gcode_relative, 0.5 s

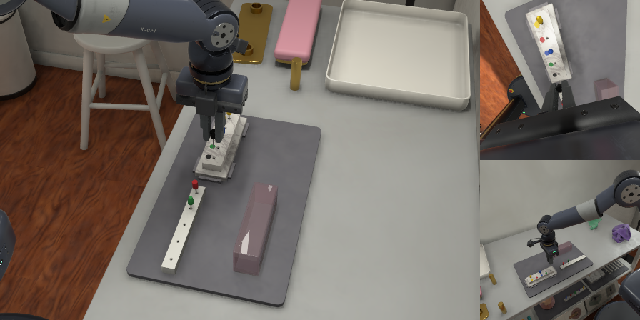R 429 409 105, -1 -1 -100, 100 4 -1, 11. Camera 691 -339 833, -19 68 -71, 96 27 0

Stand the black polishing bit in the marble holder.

G91 G1 X-0.1 Y6.7 Z-22.1 A0.0 B0.0 C0.0 S7.8
